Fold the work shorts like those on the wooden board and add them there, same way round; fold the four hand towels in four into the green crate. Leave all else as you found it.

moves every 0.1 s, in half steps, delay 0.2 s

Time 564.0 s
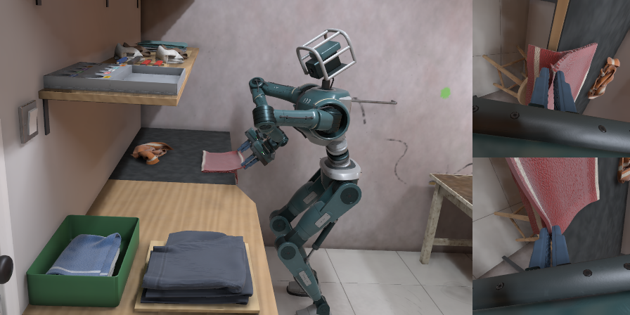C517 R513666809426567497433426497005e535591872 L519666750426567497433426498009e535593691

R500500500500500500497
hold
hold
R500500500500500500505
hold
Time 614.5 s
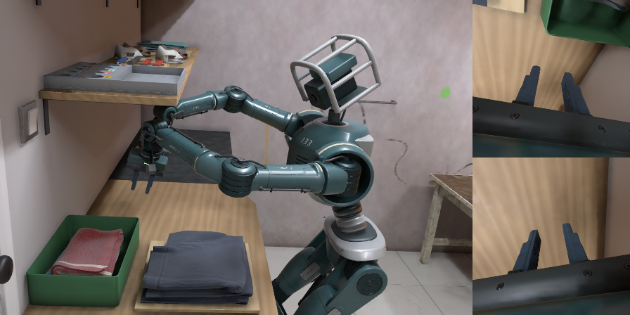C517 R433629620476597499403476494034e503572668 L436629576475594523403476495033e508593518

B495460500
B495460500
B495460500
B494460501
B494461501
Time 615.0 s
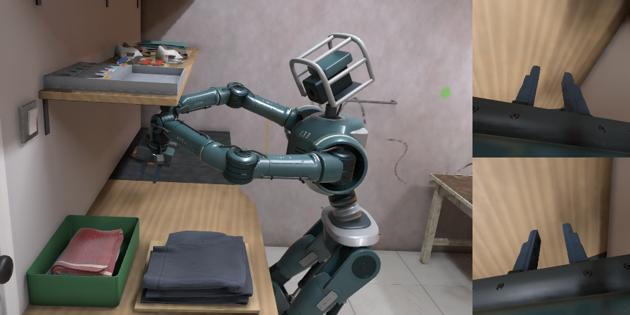C517 R435629642476597499403476494034e505572690 L438629599475594523403476495033e510593540

B495462500
B495462500
B495463500
B495464500
B495465500
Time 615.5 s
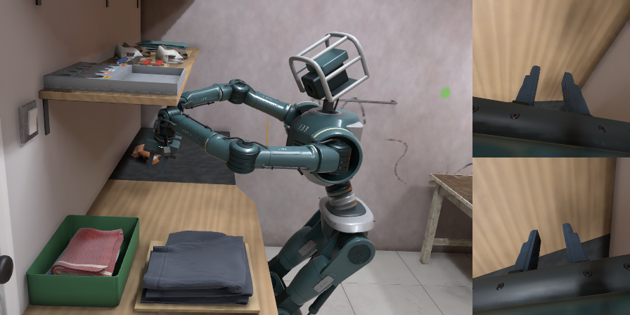C517 R437629663476597498403476494034e506572711 L439629620475594523403476494033e512593561

B495466500
B495467500
B496469500
B496470501
B496472501
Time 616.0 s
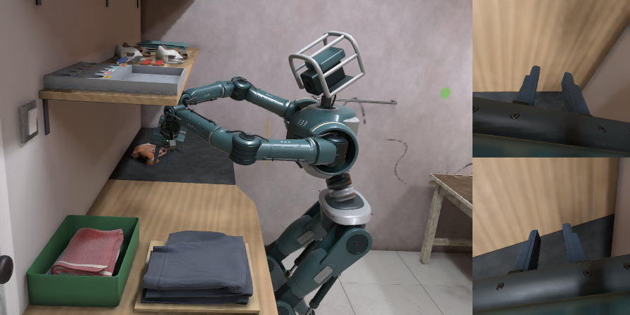C517 R439629682476597498403476494034e508572731 L441629639475594523403476495033e514593581

B496473500
B497475500
B497477500
B497478500
B497480500
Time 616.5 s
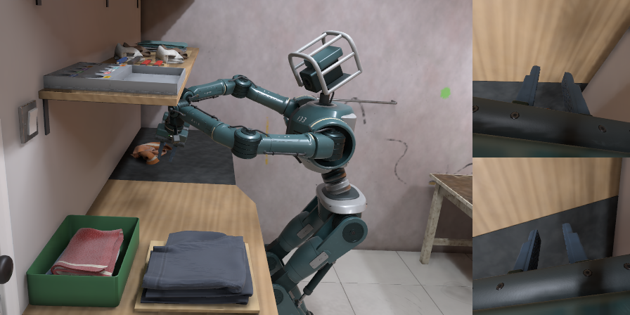C517 R440629697476597498403476494034e509572746 L442629653475594523403476494033e515593596

B498482500
B498485500
B498487500
B498488500
B499490500
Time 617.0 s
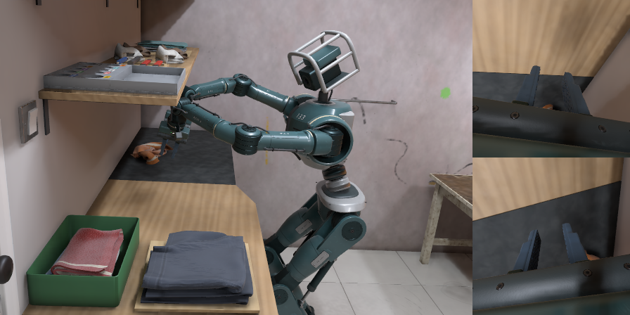C517 R441629706476597498403476494034e510572756 L443629663475594523403476494033e516593606

B499493500
B499495500
hold
B500499500
B500497500
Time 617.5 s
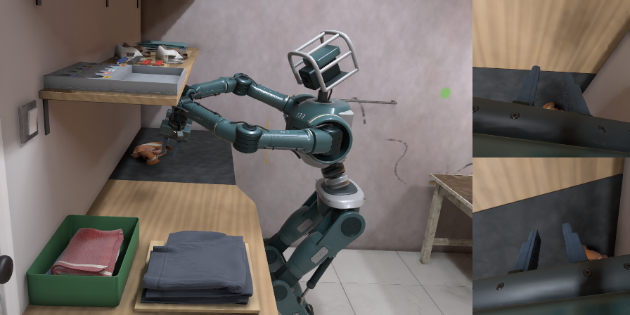C517 R441629711476597498403476494034e510572761 L444629667475594523403476494033e516593611

B500493500
B500490500
B500486500
B500482500
B500479501
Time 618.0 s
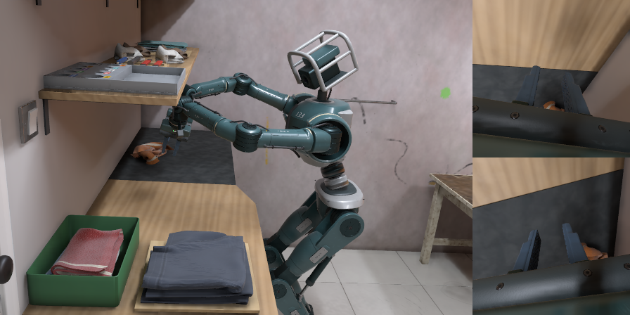C517 R441629714476597498403476494034e510572764 L443629671475594523403476494033e516593614

B500476501
B500473500
B500471500
B500469500
B500466500
